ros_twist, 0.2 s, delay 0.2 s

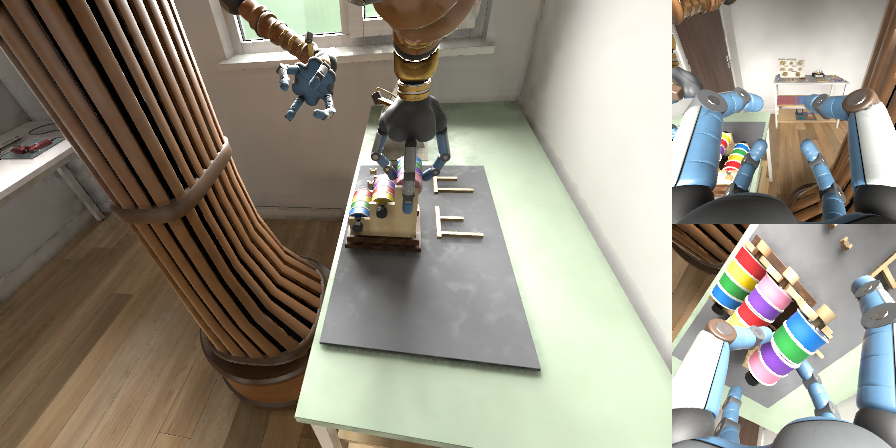R 510 -61 188, 0 3 -100, 100 -6 0, 51, tips 0 -35 178, 116 0 177, 0 36 178, -116 0 177. L 245 106 308, -5 -100 0, -71 4 71, 80, tips 0 50 179, 50 0 179, 0 -50 179, -50 0 179. Base. Camera 470 -690 602, -17 73 -66, 99 13 -11

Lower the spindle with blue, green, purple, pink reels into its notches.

right_twist: {linear: {x: 0.000, y: -0.001, z: -0.013}, angular: {x: 0.00, y: 0.00, z: 0.00}}
right_gripper: {position: 0.036}
right_thumb: {thumb_x: 0.000, thumb_y: 0.000, thumb_z: 0.000}
right_index: {index_x: 0.000, index_y: 0.000, index_z: 0.000}
right_middle: {middle_x: 0.000, middle_y: 0.000, middle_z: 0.000}
right_ring: {ring_x: 0.000, ring_y: 0.000, ring_z: 0.000}
left_twist: {linear: {x: 0.000, y: 0.000, z: 0.000}, angular: {x: 0.00, y: 0.00, z: 0.00}}
left_gripper: {position: 0.080}
left_thumb: {thumb_x: 0.000, thumb_y: 0.000, thumb_z: 0.000}
left_index: {index_x: 0.000, index_y: 0.000, index_z: 0.000}
left_middle: {middle_x: 0.000, middle_y: 0.000, middle_z: 0.000}
left_ring: {ring_x: 0.000, ring_y: 0.000, ring_z: 0.000}
cmd_vel: {linear: {x: 0.000, y: 0.000}, angular: {z: 0.00}}
